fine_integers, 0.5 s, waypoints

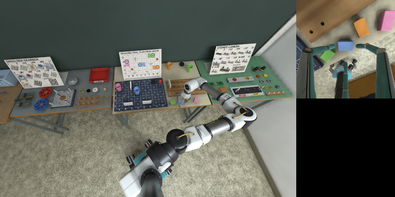R 260 -584 40, 0 0 -100, -100 2 0, 80, tips 0 -46 199, 40 23 199, -40 23 199. Base. Head -36 62. Camera 60 -50 1031, 38 -27 -89, -59 -81 0
25989,-58357,4046,-22042,22378,57,7953,0,-4629,19931,4001,2329,19914,-3964,2316,19912,0,0,0,-6306,10836

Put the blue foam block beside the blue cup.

25965,-58383,1884,-22032,22388,54,7993,0,-4575,19881,3948,2360,19914,-3949,2284,19912,-1,20,2,-6280,10837
